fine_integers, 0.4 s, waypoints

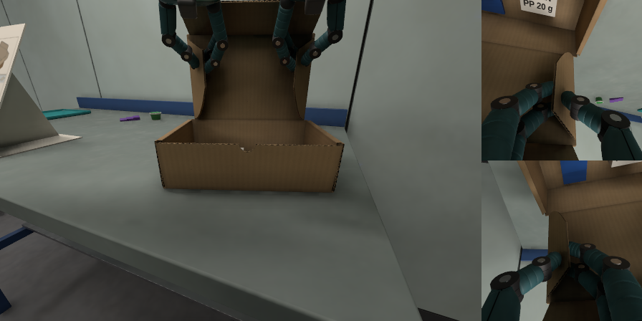R 574 -72 188, 66 -7 -75, 12 99 1, 0, tips 0 -8 144, 12 11 148, -12 3 145. L 572 102 185, 64 10 -76, -16 99 0, 0, tips 0 7 145, 12 -13 148, -12 -5 145. Base. Head 4 22. Camera 196 6 154, 92 6 -38, 6 -100 0
57428,-7185,18814,1456,24170,-411,0,0,-837,14423,1152,1099,14817,-1152,332,14498,57216,10157,18501,-2029,24254,683,0,0,708,14504,1151,-1277,14791,-1152,-485,14507,0,0,0,619,3871

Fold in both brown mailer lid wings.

54572,-11074,20685,-1676,24207,977,152,0,-1019,14350,1151,1199,14717,-1151,616,14456,54197,13852,20753,1092,24286,-715,197,0,881,14413,1151,-1474,14731,-1152,-766,14468,-18,56,-8,604,3845
